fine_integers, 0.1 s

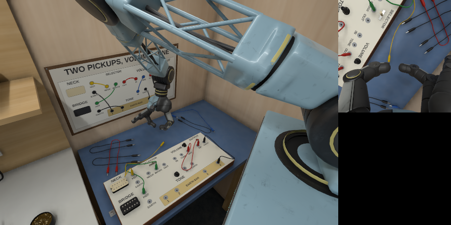R 606 -214 123, -3 23 -97, 99 17 1, 19, tips 0 -22 158, 30 125 157, 0 20 160, -30 122 160. Base. Camera 182 341 724, 44 -68 -59, -84 -55 2
60601,-21390,12280,-19054,-22579,-2342,1872,0,-2215,15782,3034,12464,15694,0,1987,16029,-3034,12177,15963,0,0,0

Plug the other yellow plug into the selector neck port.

61216,-25337,10540,-19937,-23638,-754,1854,0,-2179,15763,3034,12495,15666,0,1974,16036,-3034,12589,15556,-2,-2,-1
